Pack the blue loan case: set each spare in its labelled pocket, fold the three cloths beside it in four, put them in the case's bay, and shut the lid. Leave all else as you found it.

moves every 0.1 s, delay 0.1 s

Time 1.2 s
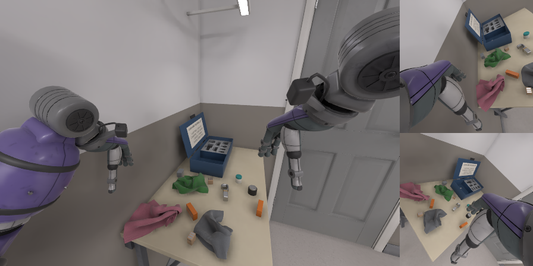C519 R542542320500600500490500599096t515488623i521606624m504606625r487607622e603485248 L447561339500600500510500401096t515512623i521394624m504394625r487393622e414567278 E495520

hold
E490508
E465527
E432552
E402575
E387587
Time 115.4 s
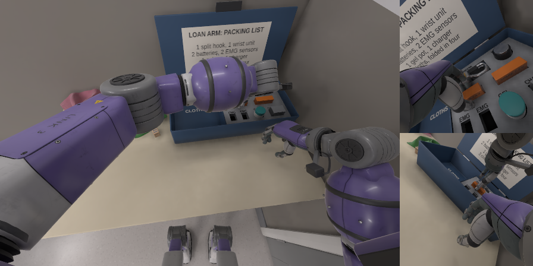C559 R560610302500600501456499590038t515520625i524574625m506573626r490540566e581596216 L538609350500600500515500401029t515475625i524432625m507431625r490460566e470554299 E500560

L500485500
L499484500
L498483499
L496485498
L494486498e492488506
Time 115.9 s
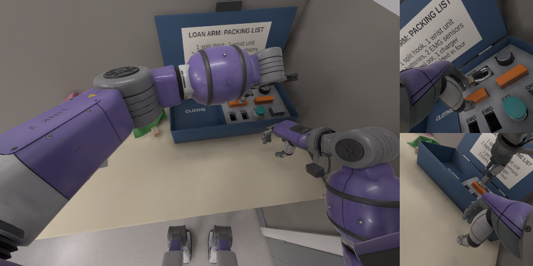C559 R560610302500600501456499590038t515520625i524574625m506573626r490540566e581596216 L537601350500600500515500401029t515475625i524432625m507431625r490460566e468551301 E500560

L494489498e492486506
L495492498e494488505
hold
hold
hold
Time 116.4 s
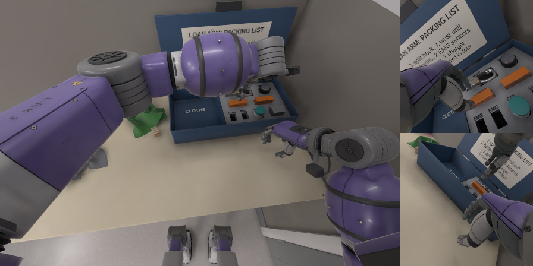C559 R560610302500600501456500590038t515520625i524574625m506573626r490540566e581596216 L535597349500600500515500401029t515475625i524432625m507431625r490460566e466547303 E500560

L493499499t500502499i500497500m500498500
L484498497
L475498494500501500500t500502500
L469498493
L464498492e461500501
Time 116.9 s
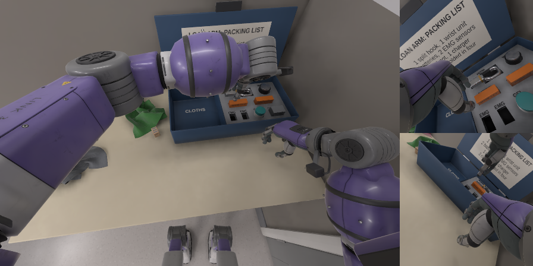C559 R560610302500600501456499590038t515520625i524574625m506573626r490540566e581596216 L527597347500600500514500401033t515477624i524429625m507429625r490460566e455548303 E500560

L461498491500501500500e459498499
L461498490e459499496
L460499491e459499494
L460500491
L461499491499501501500
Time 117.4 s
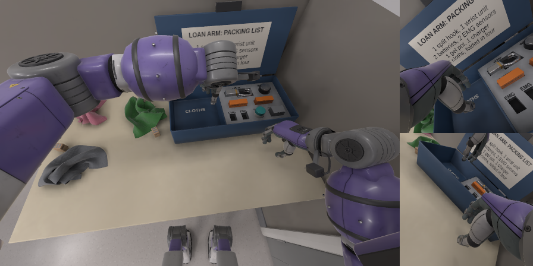C559 R560610302500600501456500590038t515520625i524574625m506573626r490540566e581596216 L507596342500600501513501401034t515478625i524429625m507429625r490460566e433547301 E500560

L460499491
L461500491500501500500
L461500491e462494483
L461499491500501500500
L461499491
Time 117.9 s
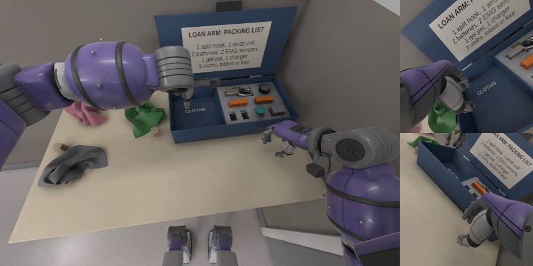C559 R560610302500600501456499590038t515520625i524574625m506573626r490540566e581596216 L486595337500600501512501401034t515478625i524429625m507429625r490460566e413545292 E500560

L460501490
L461500491499501500500
L461500491e467489473
L460501491500501500500
L460502491500502500500
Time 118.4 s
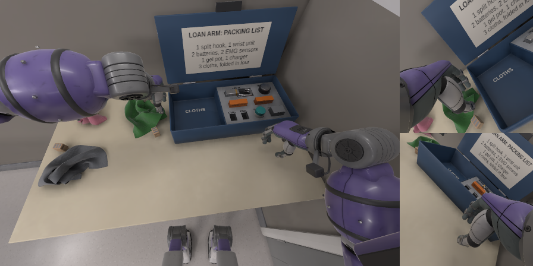C559 R560610302500600501456499590038t515520625i524574625m506573626r490540566e581596216 L465595332500600500510500401034t515478625i524429625m507429625r490460566e395542277 E500560

L460502491
L461503491500501500500
L460503491500501501500
L460503491
L459504490500501500500
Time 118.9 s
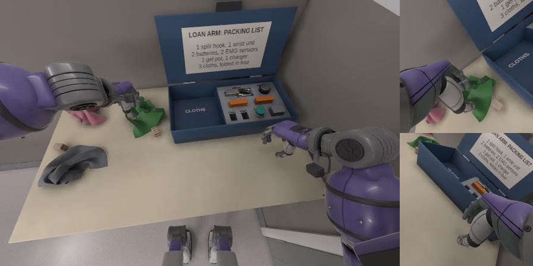C559 R560610302500600501456499590038t515520625i524574625m506573626r490540566e581596216 L443597327500600500507500400034t515478625i524429625m507429625r490460566e382537258 E500560

L460504490500502500500
L461505491
L461505491500501500500
L461506491500501500500
L461506491500501500500
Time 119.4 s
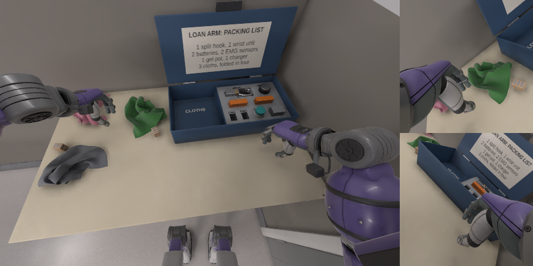C559 R560610302500600501456499590038t515520625i524574625m506573626r490540566e581596216 L422599322500600500505500400034t515478625i524429625m507429625r490460566e376530239 E500560

L462506491500501500500
L462506490500501500500
L462506490500501500500
L463507491500502500500
L463509491
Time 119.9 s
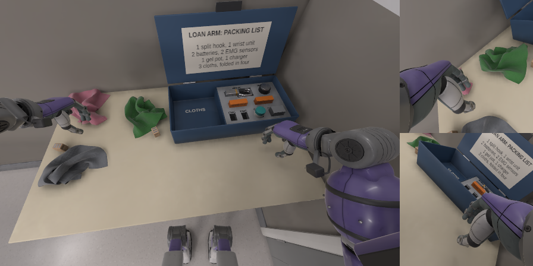C559 R560610302500600501456499590038t515520625i524574625m506573626r490540566e581596217 L402602316500600500502500400034t515478625i524429625m507429625r490460566e375524227 E500560

L462512490500501500500e499497486
L463514490500501500500
L465515491500502500500
L466517490
L469515492500501500500
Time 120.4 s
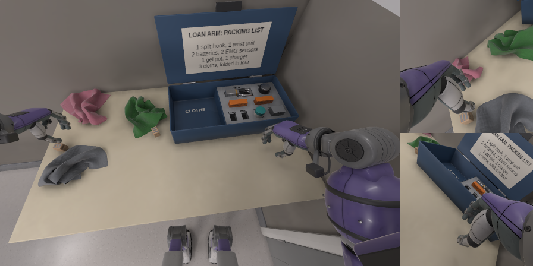C559 R560610302500600501456499590038t515520625i524574625m506573626r490540566e581596216 L382610311500600500499500400034t515478625i524429625m507429625r490460566e375523223 E500560

L476512494
L482509495500501501500
L491505497
L497502499
hold
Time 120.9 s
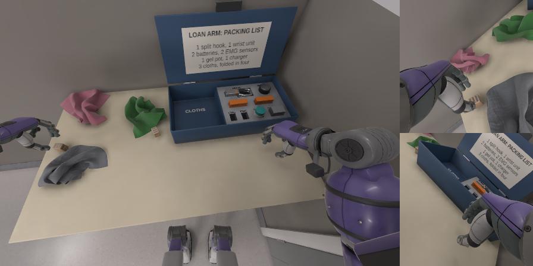C559 R560610302500600501456499590038t515520625i524574625m506573626r490540566e581596216 L373614308500600500498500400034t515478625i524429625m507429625r490460566e375523224 E500560

hold
L500502500
L500505500
L500508499
L500509499
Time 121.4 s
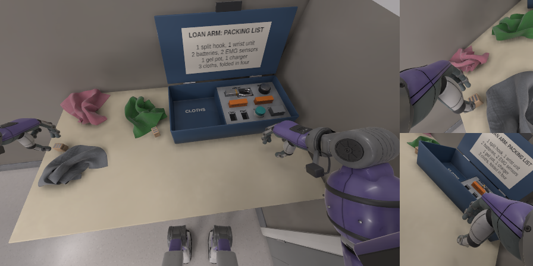C559 R560610302500600501456499590038t515520625i524574625m506573626r490540566e581596216 L372616308499600500498500400034t515478625i524429625m507429625r490460566e375524225 E500560

L499510499
L499511499500500499500
L499511499
L499510499
L500508500
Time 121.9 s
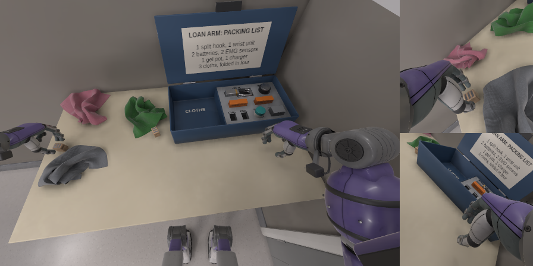C559 R560610302500600501456499590038t515520625i524574625m506573626r490540566e581596216 L372622308500600500498500400034t515478625i524429625m507429625r490460566e375526227 E500560

L500506500
hold
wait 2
Lt500494500i500504500m500505500
hold
Lt500494500i500504500m500505500
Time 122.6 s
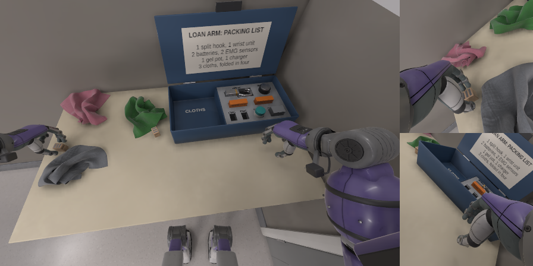C559 R560610302500600501456499590038t515520625i524574625m506573626r490540566e581596216 L372624308500600500498500400029t515475625i524431625m507431625r490460566e375527228 E500560

Lt500495500i500505500m500505500
Lt500495500m500505500
Lt500495500i500505500m500505500
Lt500498500i500501500m500501500
Lt500494498i500502499m500502499r500500499
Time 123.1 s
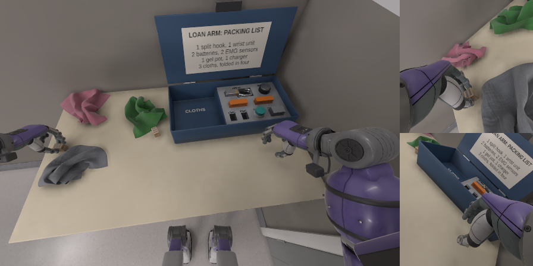C559 R560610302500600501456499590038t515520625i524574625m506573626r490540566e581596216 L372623308500600500498500400019t515470625i524436626m507436626r490460566e375527228 E500560

Lt501489497i499503499m499504498r500500497
Lt501487495i499505498m499506497
Lt501488496r500500497
Li499507498m500507497r500500497
hold
Lr500500497
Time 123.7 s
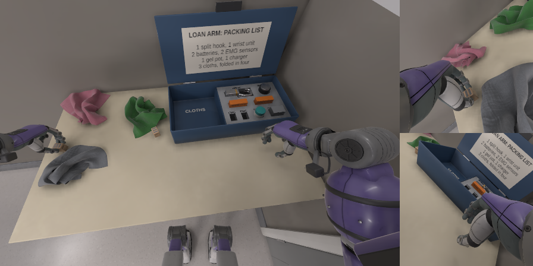C559 R560610302500600501456499590038t515520625i524574625m506573626r490540566e581596216 L372624308500600500498500400017t515469624i523436625m506437625r490460561e375527228 E500560

hold
L500496500i500506499m500506498r500499497
L500488500
L501480500500501500500
L504476500t500488497r500499498
